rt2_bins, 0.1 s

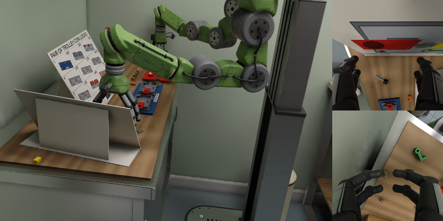R 473 -608 53, 1 1 -100, -47 88 1, 20, tips 18 -18 131, 18 18 130, -18 18 130, -18 -18 130. L 493 347 116, 0 0 -100, 98 -17 0, 126, tips 18 74 147, 18 -74 147, -18 -74 147, -18 74 147. Base. Camera 236 1383 621, 8 -91 -41, -99 -11 6

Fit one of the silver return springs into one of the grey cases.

0 127 125 126 128 129 126 213 128 128 128 128 128 128 128 128 128 128 128 128 128 128 128 128 128 128 0 128 128 128 128 128 128 128 128 128 128 128 128 128 128 128
